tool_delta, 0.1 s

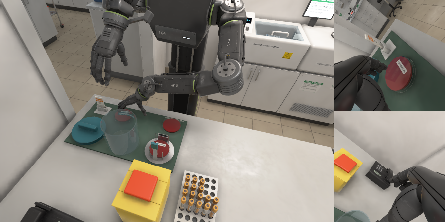R -138 309 447, 0 100 0, -40 0 -91, 81, tips 13 -10 103, 18 89 104, 3 90 105, -11 90 102, -24 88 86. L -148 647 612, -6 98 -19, 96 0 -28, 81, tips 12 20 98, 17 -95 102, 3 -98 100, -11 -99 97, -23 -95 80. Base. Camera 711, 1 72 69, 100 -2 0

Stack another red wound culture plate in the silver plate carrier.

R500500500500500500500 L506453509500499500500t500500499i500497497m500500500r500500499l500499499 B500500500
